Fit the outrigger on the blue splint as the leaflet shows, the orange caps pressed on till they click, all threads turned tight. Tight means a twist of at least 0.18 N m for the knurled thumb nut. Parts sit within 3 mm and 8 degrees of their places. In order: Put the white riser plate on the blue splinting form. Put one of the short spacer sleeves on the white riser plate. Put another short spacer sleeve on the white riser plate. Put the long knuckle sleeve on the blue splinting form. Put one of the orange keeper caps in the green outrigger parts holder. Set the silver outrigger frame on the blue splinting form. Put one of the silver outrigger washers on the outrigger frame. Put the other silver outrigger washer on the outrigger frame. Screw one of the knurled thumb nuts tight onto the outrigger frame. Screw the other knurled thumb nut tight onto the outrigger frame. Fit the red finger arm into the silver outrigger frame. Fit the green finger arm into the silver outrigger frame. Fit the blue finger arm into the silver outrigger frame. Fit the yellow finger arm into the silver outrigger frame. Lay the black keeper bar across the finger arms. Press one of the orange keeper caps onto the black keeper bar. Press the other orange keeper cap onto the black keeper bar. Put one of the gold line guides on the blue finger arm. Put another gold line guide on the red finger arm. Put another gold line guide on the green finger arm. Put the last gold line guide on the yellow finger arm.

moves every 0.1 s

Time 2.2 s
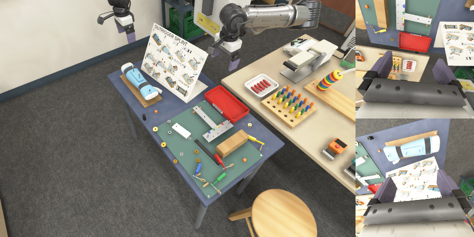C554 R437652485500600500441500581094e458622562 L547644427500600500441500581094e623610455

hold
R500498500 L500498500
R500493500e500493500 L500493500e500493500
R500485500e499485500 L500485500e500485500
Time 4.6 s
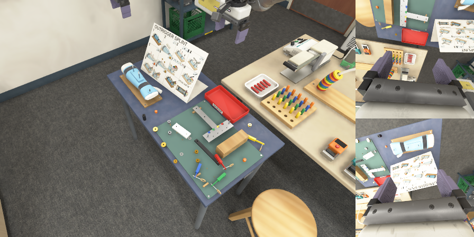C554 R437622484500600500441500581094e458591562 L547613426500600500441500581094e623580455

R499499499 B527500505
B540500508
B550500510
B557500512
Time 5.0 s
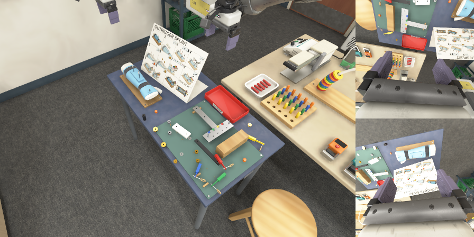C554 R424622470500600500439500579094e446591550 L536613415500600500439500579094e613580447

B561500513
B560499513
B556498512
B550497510
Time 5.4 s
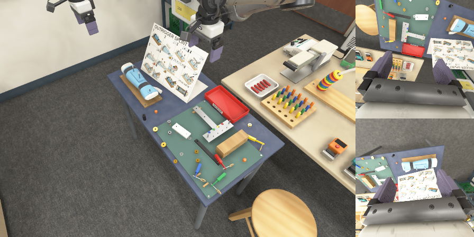C554 R407622450500600500436500577094e426591530 L521613399500600500436500577094e596580433

B539498508
B527499506
B514499503
hold
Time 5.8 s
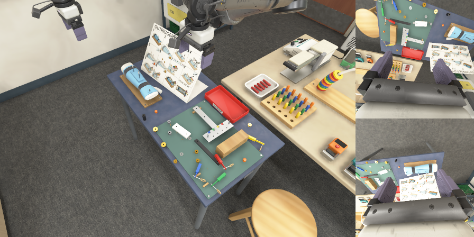C554 R400622441500600500435500576094e415591521 L514613393500600500435500576094e588580427

hold
hold
hold
hold
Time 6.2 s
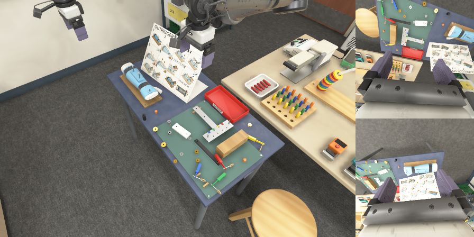C554 R401622442500600500435500576094e416591521 L515613393500600500435500576094e588580427

hold
hold
hold
L501501499
L502503499501501501500
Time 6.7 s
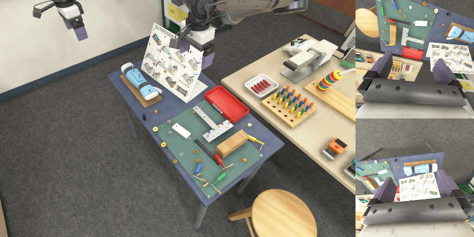C554 R400622442500600500435500576094e416591521 L515614393500600500435500576094e588580427

L504507498501503503500e507506500
L506511496502504505500e510509500
L507514495502505506500e513513499
L508518494502507507500e515517498
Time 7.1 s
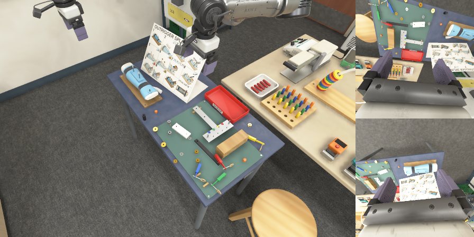C554 R400622442500600500435500576094e416591521 L518619391492600503441493580094e593584427

L508522494503508508500e516520498
L507527495503509510500e517524498
L505530496503511511500e517528497
L503533498503513512500e517532497
